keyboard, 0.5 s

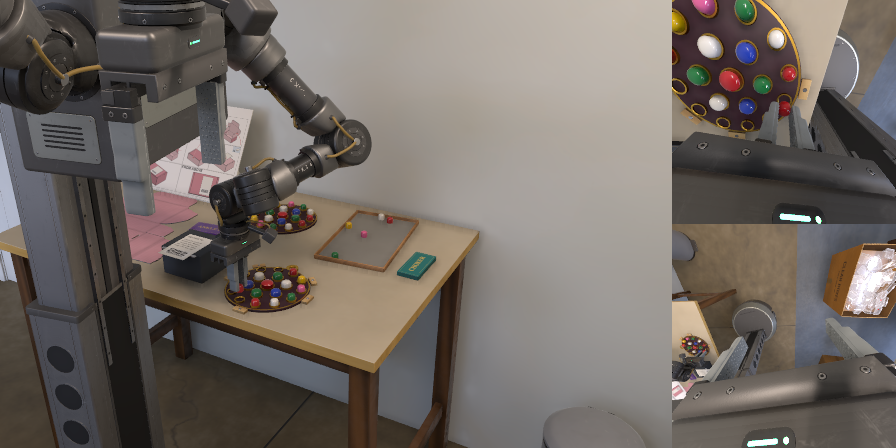R -129 188 508, 0 100 0, -30 0 -96, 110. L -215 728 1257, 0 100 0, -55 0 -84, 16. Base. Camera 779, 0 42 91, 100 0 0

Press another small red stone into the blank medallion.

L> a2 f4 s1 x16
